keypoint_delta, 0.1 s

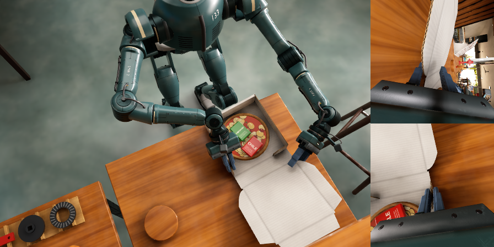R 126 1139 292, 31 71 -63, -91 3 -41, 8. L 354 1129 297, -56 41 -72, -61 -80 1, 40. Base. Camera 1189, -3 92 38, 100 3 0

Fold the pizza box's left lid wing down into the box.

R502502500494500498502500502 L500493507490504513492490498
